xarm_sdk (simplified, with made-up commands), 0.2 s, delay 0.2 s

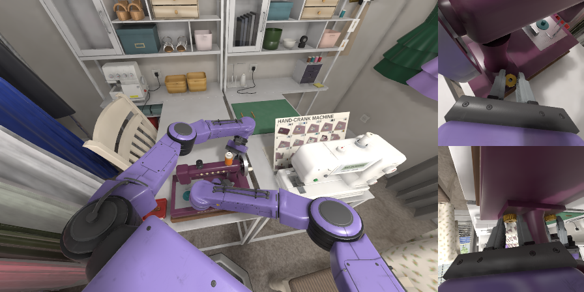R 403 140 124, 68 -25 -69, 34 94 -1, 26. L 495 215 124, -70 2 -71, 2 100 0, 25. Base. Camera 117 41 719, 58 35 -74, 52 -85 0
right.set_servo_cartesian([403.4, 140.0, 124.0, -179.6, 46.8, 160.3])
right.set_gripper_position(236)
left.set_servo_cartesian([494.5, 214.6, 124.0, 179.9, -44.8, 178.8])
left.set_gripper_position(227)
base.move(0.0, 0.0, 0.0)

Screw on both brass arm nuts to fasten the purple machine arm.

right.set_servo_cartesian([402.2, 139.4, 129.2, -180.3, 46.7, 212.0])
right.set_gripper_position(409)
left.set_servo_cartesian([493.9, 214.7, 127.0, 180.0, -44.7, 231.1])
left.set_gripper_position(408)
base.move(0.1, 0.0, 0.0)
